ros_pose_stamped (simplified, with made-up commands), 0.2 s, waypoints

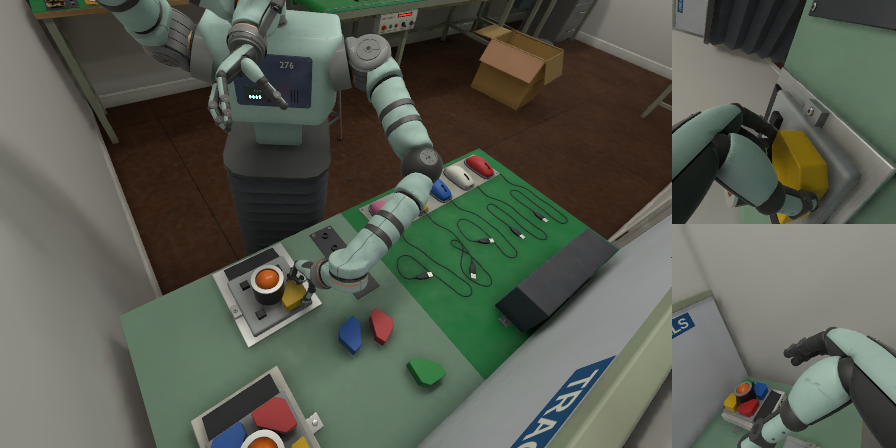R 380 3 460, 68 51 -53, 60 -80 0, 81, tips 13 -10 103, 18 89 104, 3 90 105. L 479 67 52, 25 -34 -91, 84 54 3, 37, tips 12 -5 104, 13 -73 105, 6 -38 53. Base. Camera 824 80 742, -62 11 -78, 5 99 9
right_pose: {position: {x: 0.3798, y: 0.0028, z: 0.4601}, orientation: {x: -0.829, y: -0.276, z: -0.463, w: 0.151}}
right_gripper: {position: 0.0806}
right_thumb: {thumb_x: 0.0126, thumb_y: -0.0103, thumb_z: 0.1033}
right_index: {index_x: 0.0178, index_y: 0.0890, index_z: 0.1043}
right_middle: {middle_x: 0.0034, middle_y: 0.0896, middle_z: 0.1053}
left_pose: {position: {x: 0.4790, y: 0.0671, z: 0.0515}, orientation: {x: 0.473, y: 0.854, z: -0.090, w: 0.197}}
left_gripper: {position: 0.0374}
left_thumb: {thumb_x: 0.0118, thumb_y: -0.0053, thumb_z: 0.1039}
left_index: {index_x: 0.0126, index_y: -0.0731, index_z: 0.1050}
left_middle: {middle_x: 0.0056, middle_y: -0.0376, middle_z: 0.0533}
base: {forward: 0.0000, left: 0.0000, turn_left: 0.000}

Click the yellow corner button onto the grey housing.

right_pose: {position: {x: 0.3802, y: 0.0027, z: 0.4599}, orientation: {x: -0.829, y: -0.274, z: -0.464, w: 0.153}}
left_pose: {position: {x: 0.4800, y: 0.0667, z: 0.0533}, orientation: {x: 0.475, y: 0.852, z: -0.090, w: 0.199}}
left_gripper: {position: 0.0231}
left_thumb: {thumb_x: 0.0122, thumb_y: -0.0238, thumb_z: 0.1030}
left_index: {index_x: 0.0142, index_y: -0.0546, index_z: 0.1041}
left_middle: {middle_x: 0.0056, middle_y: -0.0376, middle_z: 0.0532}
base: {forward: -0.0001, left: -0.0001, turn_left: 0.001}
